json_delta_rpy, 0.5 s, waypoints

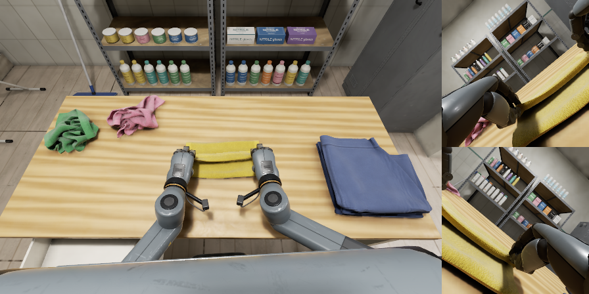R 469 -142 845, 59 -3 -81, 81 0 59, 0, tips 18 46 121, 24 54 124, 6 60 125, -13 51 121. L 469 84 845, 58 -4 -82, -81 10 -58, 1, tips 19 -45 120, 25 -62 125, 6 -62 125, -13 -54 121. Base. Head -3 58. Camera 119 -4 1486, 53 -3 -85, -5 -100 0

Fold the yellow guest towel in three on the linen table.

{"right": {"position": {"x": -2.1, "y": 0.3, "z": -5.4}, "rotation": {"roll": 0.0, "pitch": -0.1, "yaw": 0.0}, "thumb": {"thumb_x": 2.9, "thumb_y": 18.5, "thumb_z": -9.2}, "index": {"index_x": -0.8, "index_y": -13.5, "index_z": -6.0}, "middle": {"middle_x": 0.0, "middle_y": -10.8, "middle_z": -4.8}, "ring": {"ring_x": -0.1, "ring_y": -0.1, "ring_z": 0.0}}, "left": {"position": {"x": -2.2, "y": 0.2, "z": -6.9}, "rotation": {"roll": 0.0, "pitch": 0.4, "yaw": 0.1}, "grip": 0.00, "thumb": {"thumb_x": 1.3, "thumb_y": -18.2, "thumb_z": -8.8}, "index": {"index_x": -1.0, "index_y": 18.0, "index_z": -7.1}, "middle": {"middle_x": 0.0, "middle_y": 10.2, "middle_z": -4.7}, "ring": {"ring_x": -0.1, "ring_y": 0.1, "ring_z": 0.0}}}
